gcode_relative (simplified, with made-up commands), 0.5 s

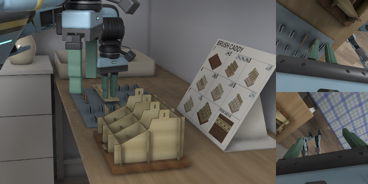R 462 -276 1041, -1 1 -100, 1 -100 -1, 110. L 406 286 869, -1 -1 -100, -72 -70 1, 18. Base. Camera 637 -994 1200, -10 96 -24, 99 11 2

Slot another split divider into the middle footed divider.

T2 G91 G1 X-20.3 Y63.3 Z-28.7 A-0.1 B0.1 C-18.9 S17.8
